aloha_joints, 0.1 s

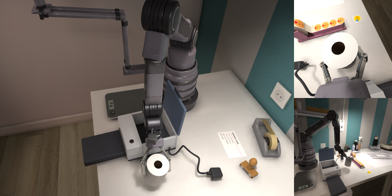R joints 32 51 126 151 39 -4, 426 -194 860, 67 -6 -74, 0 -100 8, 68. Camera 776 -284 1525, -71 12 -69, 17 98 0
[0.559, 0.884, 2.194, 2.631, 0.684, -0.073, 0.73]

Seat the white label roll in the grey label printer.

[0.531, 0.735, 2.238, 2.652, 0.440, -0.087, 0.63]
